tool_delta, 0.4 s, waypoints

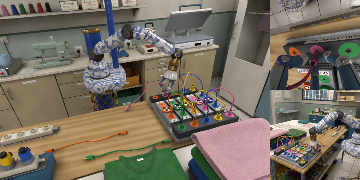R 170 539 931, -28 95 -16, 86 17 -48, 9, tips 0 -13 144, 10 5 143, -11 6 144. Base. Camera 612, -3 48 88, 100 7 0

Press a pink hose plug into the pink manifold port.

R500500502500500500521t498530478i473481475m534475465 B500500500
